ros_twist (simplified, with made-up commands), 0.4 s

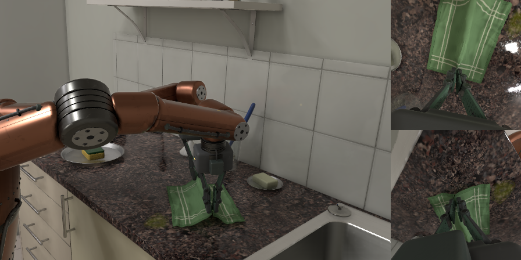R 735 -49 58, 6 14 -99, -100 0 -6, 6. L 731 166 58, 6 -14 -99, -100 0 -6, 2. Camera 501 -980 566, 18 94 -29, 98 -18 4

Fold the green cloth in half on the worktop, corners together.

right_twist: {linear: {x: 0.089, y: 0.003, z: 0.142}, angular: {x: 0.02, y: -0.28, z: 0.00}}
right_gripper: {position: 0.006}
left_twist: {linear: {x: 0.089, y: 0.001, z: 0.143}, angular: {x: 0.01, y: -0.28, z: 0.00}}
left_gripper: {position: 0.005}
